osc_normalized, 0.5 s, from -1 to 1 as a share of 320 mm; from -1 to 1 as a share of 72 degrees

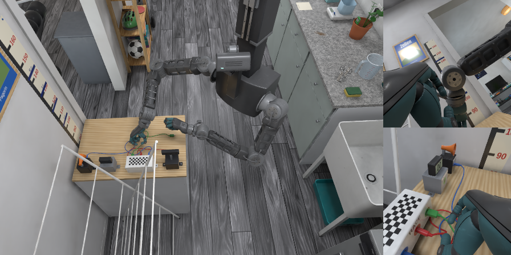R 607 -293 81, 21 42 -88, 71 -69 -16, 11, tips 17 29 107, 17 66 108, 6 43 74, -10 40 65. L 441 -213 196, 47 -73 -49, -26 42 -87, 11, tips 18 -28 106, 17 -66 108, 6 -43 74, -10 -40 66. Base. Camera 975 535 1524, -39 -39 -83, -68 73 -2

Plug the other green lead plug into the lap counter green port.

[-0.179, 0.006, 0.022, -0.066, -0.011, 0.391, 0.78, 0.000, 0.000, 0.000, 0.000, 0.000, 0.000, 0.000, 0.000, 0.000, 0.000, 0.000, 0.003, 0.000, 0.000, 0.000, 0.000, 0.000, 0.000, 0.76, 0.000, 0.000, 0.000, 0.000, 0.000, 0.000, 0.000, 0.000, 0.000, 0.000, 0.000, 0.000, 0.000, 0.000, 0.000]
